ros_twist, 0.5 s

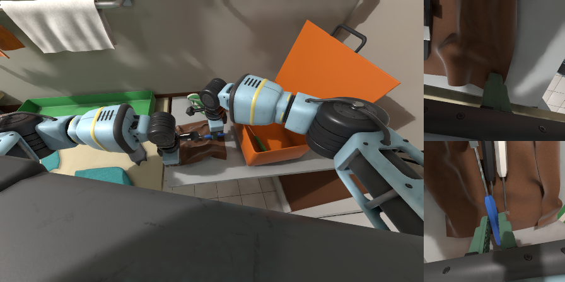R 524 58 818, -1 -1 -100, 94 33 -1, 15. L 391 182 794, 1 0 -100, -96 -29 0, 0. Base. Head 9 57. Camera 178 11 1308, 53 9 -84, 16 -99 0

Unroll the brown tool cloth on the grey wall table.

right_twist: {linear: {x: 0.000, y: 0.000, z: 0.000}, angular: {x: 0.00, y: 0.00, z: 0.00}}
right_gripper: {position: 0.008}
left_twist: {linear: {x: -0.007, y: -0.003, z: 0.000}, angular: {x: 0.00, y: 0.00, z: 0.00}}
left_gripper: {position: 0.000}
cmd_vel: {linear: {x: 0.000, y: 0.000}, angular: {z: 0.000}}
head: {pan: 0.00, tilt: 0.00}
